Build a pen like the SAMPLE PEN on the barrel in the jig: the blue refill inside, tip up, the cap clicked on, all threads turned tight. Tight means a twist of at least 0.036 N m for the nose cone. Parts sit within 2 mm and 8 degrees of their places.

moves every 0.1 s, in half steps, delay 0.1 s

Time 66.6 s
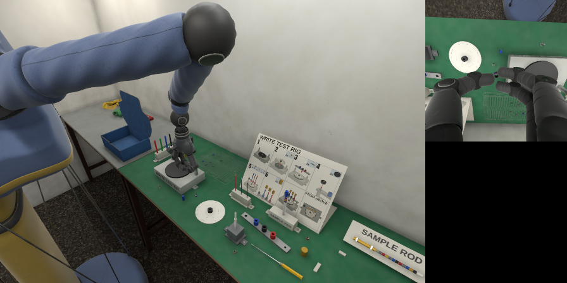C531 R465662460500600500431500572003t500486658i515512660m485510660e493511375

R571484427e479498395
R571484431
R569486431498500500500e475534395
R571486429e472562386
R571486427498498498500e468574390
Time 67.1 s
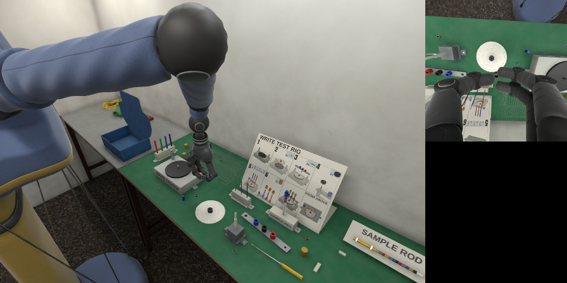C531 R485658440499600501430499572003t500486658i515512660m485510660e485517345

R571486427e465570402
R571488427e464548416
R569488431e470522440
R566488437e475510454
R554492446498498498500e482504469
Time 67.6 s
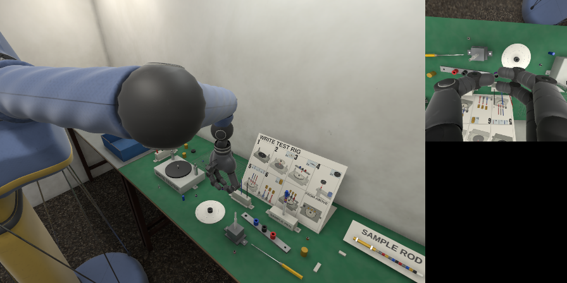C531 R506655420500600501429499571003t500486658i515512660m485510660e476527324

R541498455
R528508470e493518486
R515516485e497528492
R504518496
R498516500
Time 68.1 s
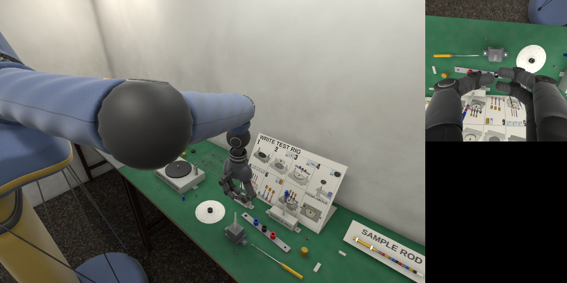C531 R515658411500600500429500570003t500486658i515512660m485510660e474531320

R496508500
hold
hold
hold
hold
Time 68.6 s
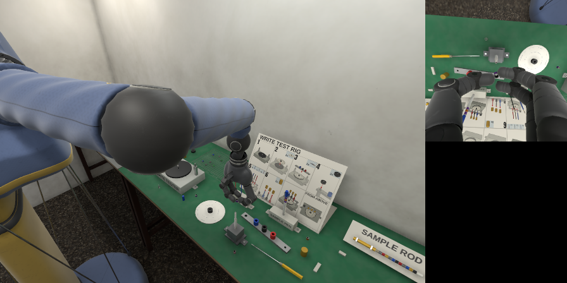C531 R515660411500600500429500570003t500486658i515512660m485510660e474532320

hold
R496496502
hold
R496496502
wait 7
R494502494
R491510489
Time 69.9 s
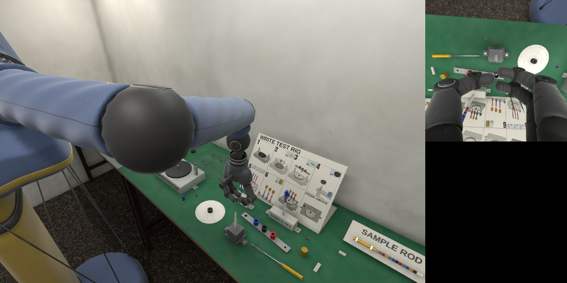C531 R515660411500600500429500570003t500486658i515512660m485510660e474532320

R491518489
R491522491
R494518494
R496512498
hold
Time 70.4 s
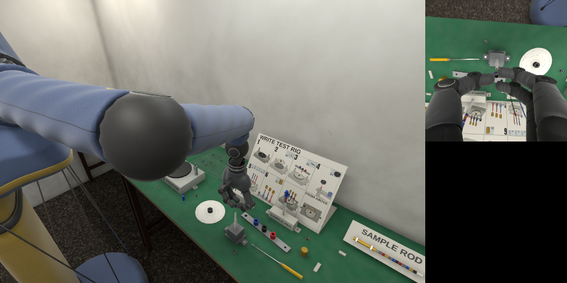C531 R513665409500600500429500570003t500486658i515512660m485510660e474534319

R496498502
hold
hold
hold
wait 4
R496508500
